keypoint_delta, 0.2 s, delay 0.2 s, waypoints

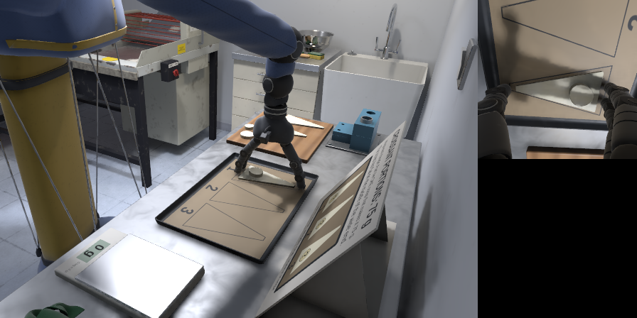R 110 524 898, 0 100 0, -89 0 45, 152, tips 0 -94 175, 15 92 177, -15 93 177. Camera 549, 2 47 88, 100 -4 0

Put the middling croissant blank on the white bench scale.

R500481501501501500500501498t500497498i500504498m500503498
